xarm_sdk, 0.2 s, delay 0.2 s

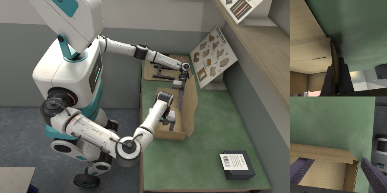R 468 -116 25, 0 -10 -100, -100 4 0, 110. L 611 76 20, -3 -83 -56, 100 -5 2, 3. Base. Camera 372 -629 897, 1 66 -75, 100 6 6
right.set_servo_cartesian([468.0, -115.5, 24.7, -179.8, -5.6, -92.2])
right.set_gripper_position(729)
left.set_servo_cartesian([611.4, 76.3, 19.7, 178.3, 56.1, 85.9])
left.set_gripper_position(19)
base.move(0.0, 0.0, 0.0)

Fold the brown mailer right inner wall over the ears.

right.set_servo_cartesian([482.5, -106.1, 44.9, -179.8, -3.0, -91.7])
right.set_gripper_position(663)
left.set_servo_cartesian([611.4, 76.3, 2.9, 179.4, 54.8, 87.8])
left.set_gripper_position(0)
